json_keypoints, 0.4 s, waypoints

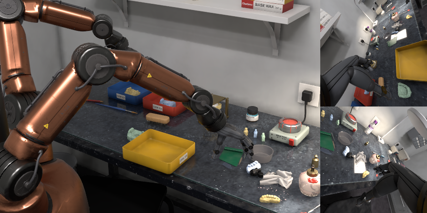R 616 -32 156, 0 0 -100, 100 0 0, 81, tips 13 -10 103, 18 89 104, 3 90 105, -11 90 102. L 389 367 255, 0 0 -100, -100 0 0, 75, tips 13 10 103, 16 -89 104, 4 -66 102, -11 -74 103. Camera 254 -1210 881, 12 90 -42, 99 -14 -2
{"right": {"points": [615.9, -31.7, 275.8, 565.6, -31.8, 155.8, 666.2, -31.7, 155.7], "thumb": [12.5, -10.3, 103.3], "index": [17.8, 89.0, 104.3], "middle": [3.3, 89.6, 105.3], "ring": [-10.6, 89.9, 102.2]}, "left": {"points": [388.7, 366.7, 374.8, 341.0, 366.6, 254.8, 436.4, 366.8, 254.8], "thumb": [12.6, 10.3, 103.3], "index": [15.8, -89.0, 104.2], "middle": [3.8, -66.4, 101.8], "ring": [-10.7, -74.3, 102.7]}}

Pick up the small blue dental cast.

{"right": {"points": [615.9, -31.8, 275.6, 565.6, -31.8, 155.7, 666.2, -31.7, 155.6]}, "left": {"points": [388.6, 366.3, 374.3, 348.7, 366.3, 254.3, 428.7, 366.4, 254.3], "index": [13.6, -89.0, 104.3], "middle": [5.3, -36.9, 63.9], "ring": [-8.7, -33.3, 56.7]}}
